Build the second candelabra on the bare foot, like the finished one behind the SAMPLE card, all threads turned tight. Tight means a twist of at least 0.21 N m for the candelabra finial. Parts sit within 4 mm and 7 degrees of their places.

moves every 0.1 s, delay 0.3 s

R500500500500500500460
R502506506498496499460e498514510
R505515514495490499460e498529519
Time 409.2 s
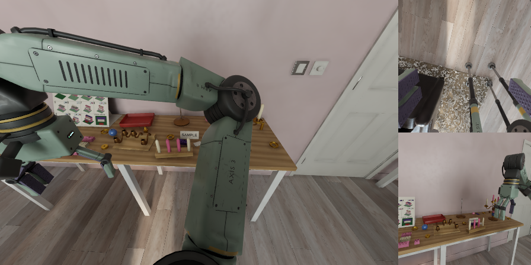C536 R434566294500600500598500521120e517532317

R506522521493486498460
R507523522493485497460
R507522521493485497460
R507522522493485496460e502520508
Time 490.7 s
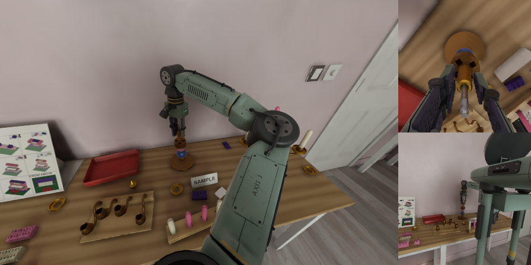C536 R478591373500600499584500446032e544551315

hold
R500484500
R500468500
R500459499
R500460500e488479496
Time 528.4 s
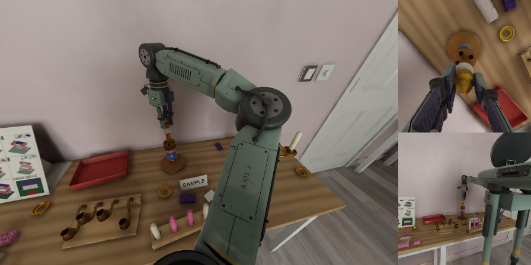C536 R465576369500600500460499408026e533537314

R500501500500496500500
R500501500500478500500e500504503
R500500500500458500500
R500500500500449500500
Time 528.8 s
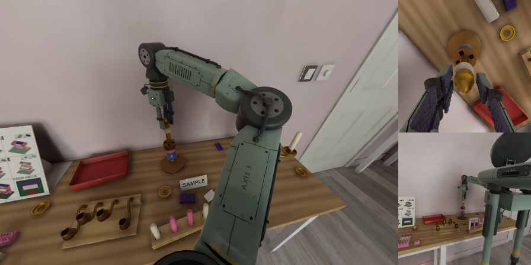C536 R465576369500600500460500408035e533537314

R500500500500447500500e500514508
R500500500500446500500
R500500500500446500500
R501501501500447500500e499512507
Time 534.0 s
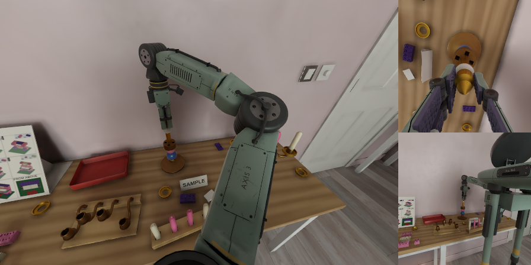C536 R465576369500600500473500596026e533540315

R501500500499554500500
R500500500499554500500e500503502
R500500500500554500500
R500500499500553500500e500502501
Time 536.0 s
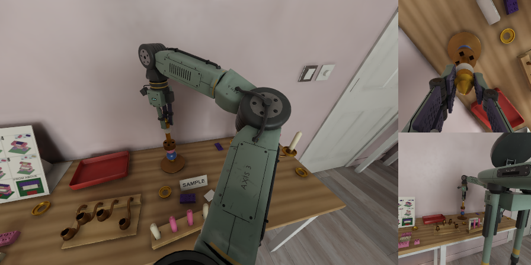C536 R465576369500600500462500408026e533537314

R499500500500499501510
R499500500500499501509
hold
hold
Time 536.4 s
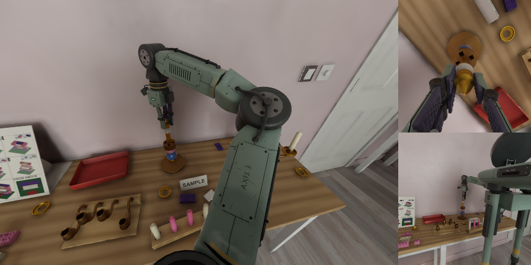C536 R465576369500600500460500409026e533537314

R501500500500496500500
R501500500500478500500
R500500500500459500500
R500500500501448500500
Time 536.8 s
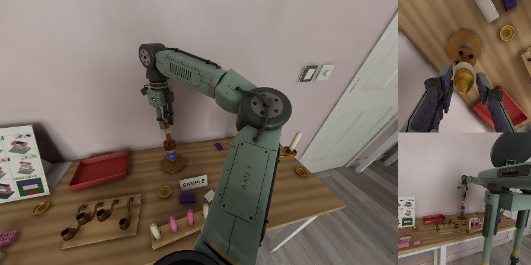C536 R465576369499600500460500408035e533537314

R500500500501446500500e500514508
R500500500500447500500
R500500500500446499500e498512507
R500501500500446499500
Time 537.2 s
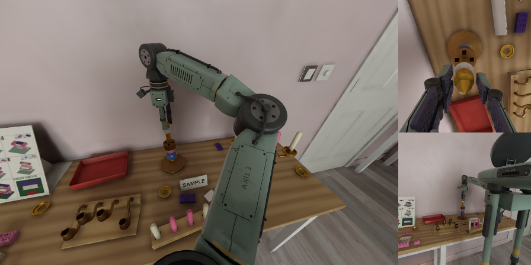C536 R465576369499600500510500401035e534543316

R500500500500446500500e498511506
R501500500500446500500e500502501
R501500500500446500500e500498499
R500500500500446500500
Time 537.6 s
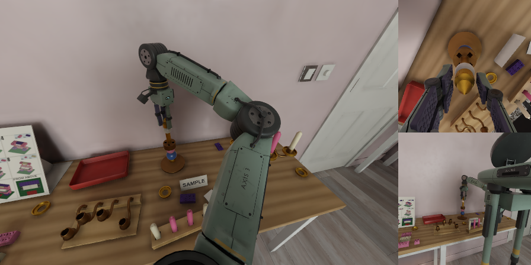C536 R465576369500600500577500436035e533548319

R499500501500447500500e499499500
R500501501500447500500e500497499
R501499500501446500500e500499500
R500500500500446500500e500498499
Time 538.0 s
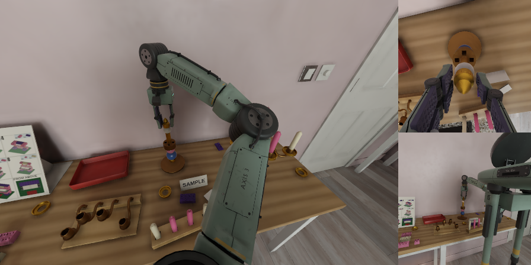C536 R465576369499600500599501511035e533550321

R500500500500446500500e500499500
R500500500500446500500e500502501
R500501500500446500500e500499499
R500500500500446500500
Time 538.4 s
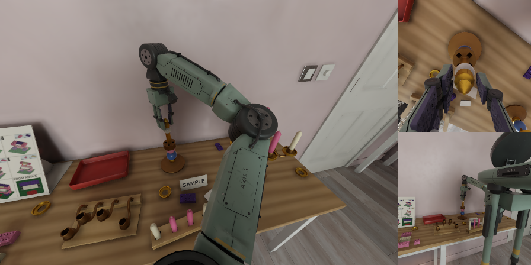C536 R465576369500600500563501577035e533549320

R500499500501446500500e501499499
R499500500501446500500e501496498
R500500500500447500500e500500500
R500500500500446500500e500498499
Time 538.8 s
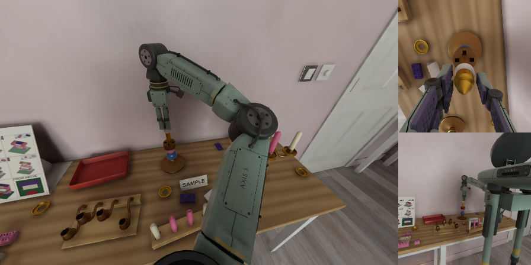C536 R465576369500600500490500600035e533549320

R500501501500446500500e500500500
R500500500500447500500e499504502
R499500500500446500500e500499500
R500500500500446500500e501499499
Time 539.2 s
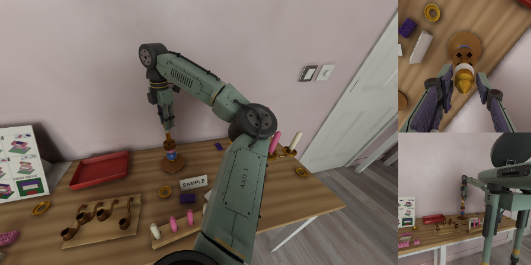C536 R465576369500600500422500562035e533549320

R500499499501447500500
R500500500500446500500e499511505
R500501500500450500500
R500500500500469500500
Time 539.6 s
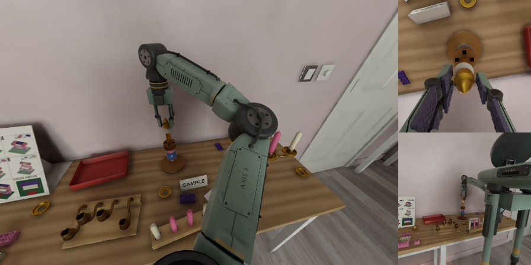C536 R465576369500600500401500489035e533549320

hold
hold
R499500500500500500487
hold
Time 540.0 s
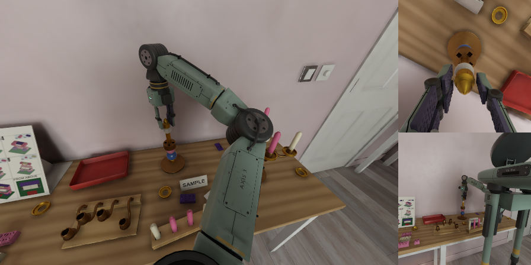C536 R465576369500600500428500430035e532553322

R500500500
hold
R501500500500504500500
R500500500500522500500e502493496
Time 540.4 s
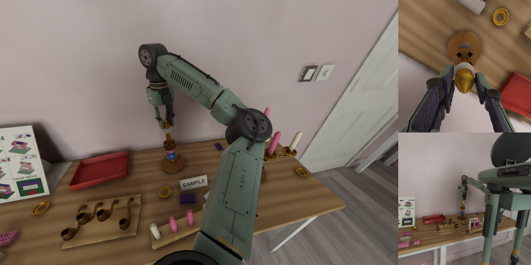C536 R465576369500600500430500429027e532554322

R500500500500541500500
R500500500500551499500e502487493
R500500500500553499500
R500500500500554499500e501486493
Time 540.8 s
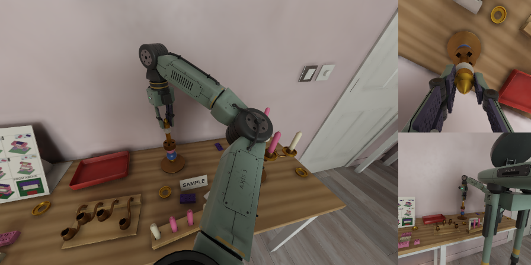C536 R465576369499600500416499446026e533551321

R500500500500553500500
R500500500500554500500e500485492
R500500500500554499500
R500500500500553499500e499485492
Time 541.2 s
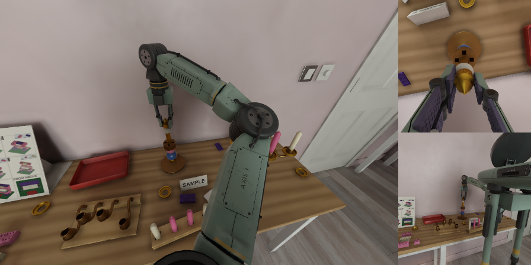C536 R465576369499600500402499520026e533546319

R500500500499553500500
R500500500499554500500e499496498
R500500500499554500500
R500500500500554500500e500501501
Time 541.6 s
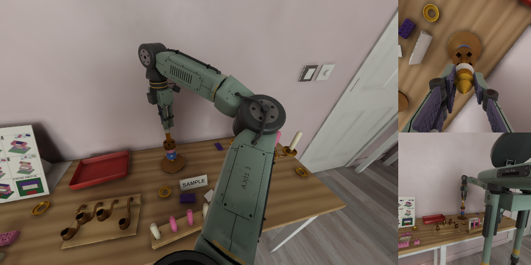C536 R465576369500600501437499578026e533541316

R500500500500554500500
R500500500499554500500e499501501
R500500500499554500500
R500500500499553500500e499498499
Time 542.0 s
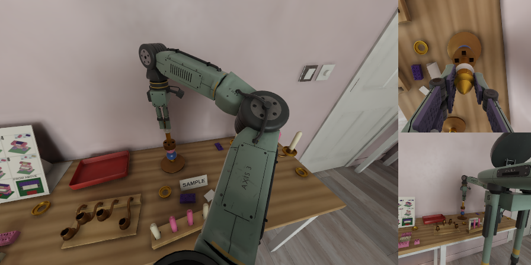C536 R465576369500600500511500599026e534540315

R500500500500554500500e501502501
R500500500500554500500
R500500500500553501500e501503502
R500500500500553501500
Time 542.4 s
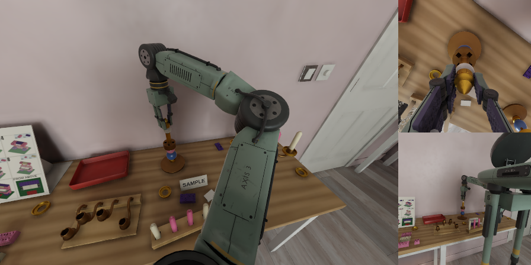C536 R465576369500600500578500563026e533539315

R500500500500553501500e501503501
R500500500500554500500
R499500500500554500500e500503502
R500500500500554501500
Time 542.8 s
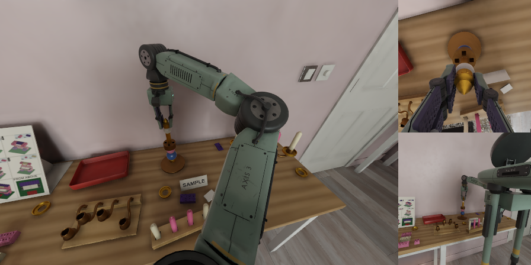C536 R465576369500600500598500479026e533540315

R500500500500553501500e501501500
R500500500500554500500e500500499
R500500500500553500500
R500500500500554500500
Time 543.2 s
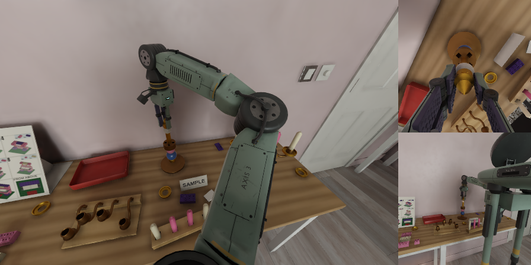C536 R465576369500600500562500422026e533540315

R500500501500550500500e498485492
R500500500500531500500
hold
hold
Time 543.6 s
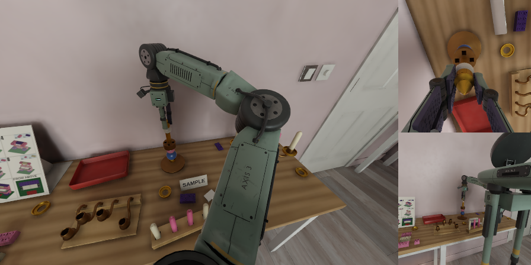C536 R465576369499600500487500401026e533538314

hold
R500500500501500499510
R500500500501500499509
R500500500500500500500
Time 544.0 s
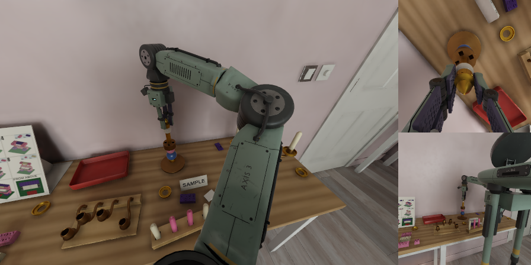C536 R465576369499600500461499408026e533535312

hold
R500500500500488500500
R500500500500467500500
R500500500500453500500e501513508
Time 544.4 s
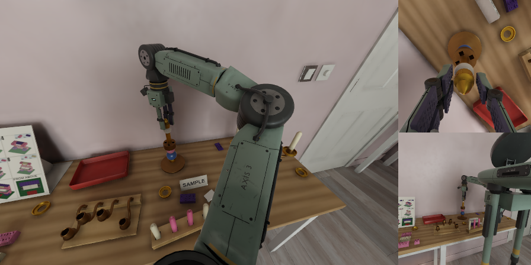C536 R465576369500600500461500408035e533535312

R500500500500449500500
R500500500501446500500
R500501500500447500500e500514508
R500501500500446500500
